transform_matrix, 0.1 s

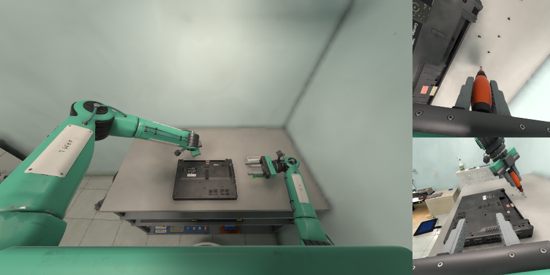R 526 -228 118, 0 99 -12, 100 1 0, 50. L 678 70 90, 48 0 -88, 82 34 45, 26. Base. Head 0 46. Camera 137 -1 759, 69 0 -72, 0 -100 0
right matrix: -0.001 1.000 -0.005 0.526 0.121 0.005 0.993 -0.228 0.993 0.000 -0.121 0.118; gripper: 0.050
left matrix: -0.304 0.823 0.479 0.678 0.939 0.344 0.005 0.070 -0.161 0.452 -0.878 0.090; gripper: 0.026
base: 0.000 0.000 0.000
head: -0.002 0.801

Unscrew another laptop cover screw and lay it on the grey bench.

right matrix: -0.001 1.000 -0.005 0.526 0.120 0.005 0.993 -0.229 0.993 0.000 -0.120 0.118
left matrix: -0.307 0.822 0.479 0.675 0.938 0.347 0.006 0.069 -0.162 0.451 -0.878 0.087; gripper: 0.000
